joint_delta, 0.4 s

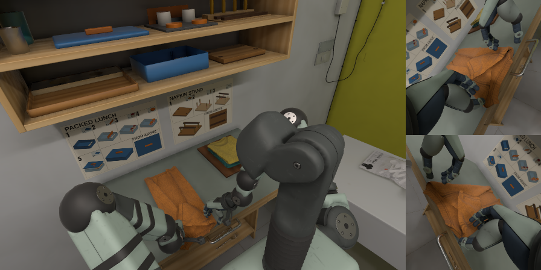R joints 131 21 43 139 34 33 -7, 392 -65 47, 0 11 -99, 94 35 4, 39, tips 13 14 105, 18 65 105, 3 65 105, -11 65 102. L joints 139 15 33 142 23 34 -6, 386 77 49, 1 -9 -100, -94 33 -4, 18, tips 12 -24 105, 17 -55 105, 3 -55 105, -11 -55 102. Torso joints 663. Base. Camera -67 217 800, 72 -41 -55, -53 -85 -6

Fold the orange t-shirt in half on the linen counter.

R502498501504502502504501t500500500i500500500m500500500r500500500 L502500500504501502502501t500500500i500500500m500500500r500500500 B502501500
